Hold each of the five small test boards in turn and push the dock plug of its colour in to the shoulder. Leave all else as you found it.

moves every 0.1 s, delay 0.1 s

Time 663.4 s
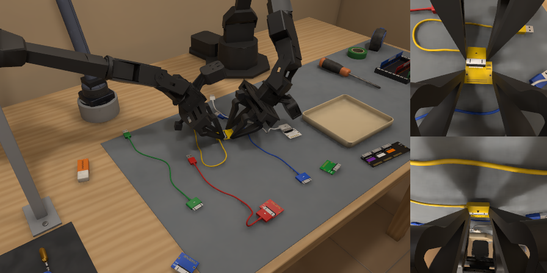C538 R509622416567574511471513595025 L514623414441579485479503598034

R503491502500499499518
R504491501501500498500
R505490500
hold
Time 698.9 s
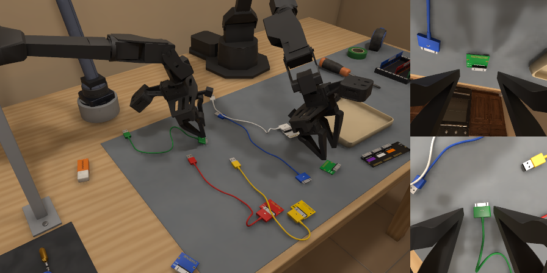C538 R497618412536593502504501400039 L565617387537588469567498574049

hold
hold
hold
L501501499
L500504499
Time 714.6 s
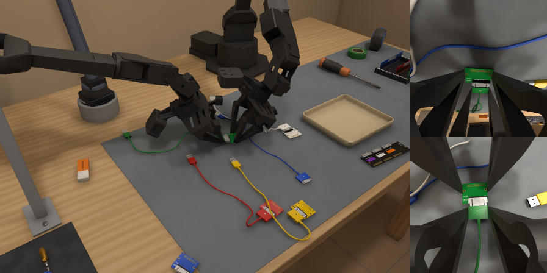C538 R508623411553584510520499402025 L515623411449585490514497401034

R519482489502502494500
hold
R517482489 L474488500
R513485493501501495500 L484490498497503502500
R508488497501501497500 L496491495497500502500
R506489499 L502491495497498501500
R504490500500500498500 L506491494497497501500
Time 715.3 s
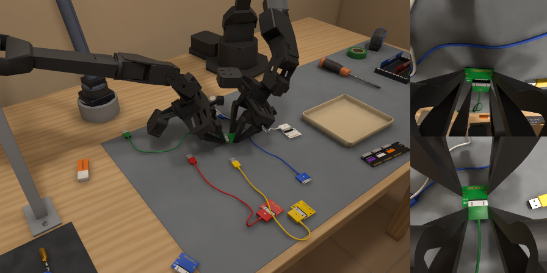C538 R508623411553584510520499402025 L514623411449586491513497401034

R503491501 L506492495
L506492495
R502491502
hold
R502491502501500499518
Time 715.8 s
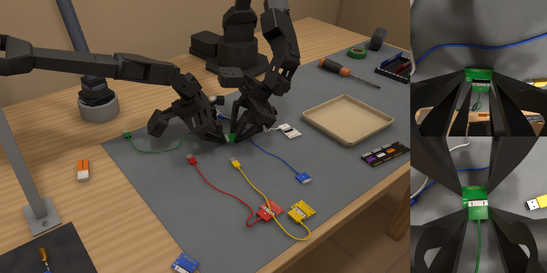C538 R509623411553584510521498402025 L514622410448585490514497401034

R503491501
R503490500501500498500
R504490500
R504487500
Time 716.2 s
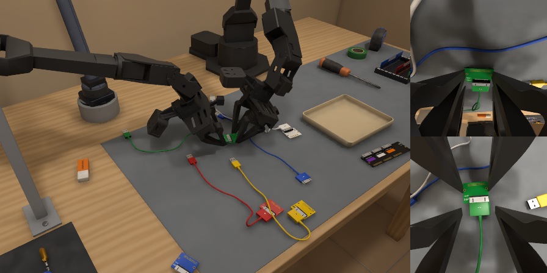C538 R508623411553585510520499402043 L515622410448585489515497401034

R502474501501500496500
R499461501502500494500
R494451501
R492441501
R493440502
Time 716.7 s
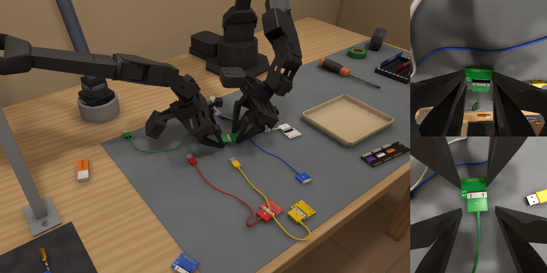C538 R507623410552585509520498402043 L516622410448585489515497401034

R495447502
R497457502
hold
R501466502
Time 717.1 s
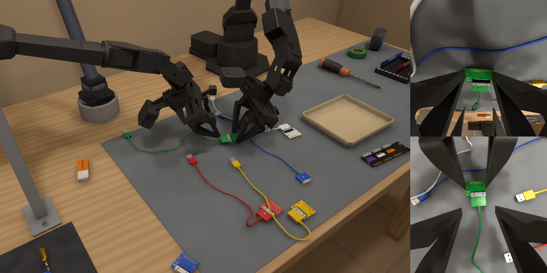C538 R505616410553584510520498402043 L516622410448585489515497401034

hold
L501493496498499500514
hold
hold
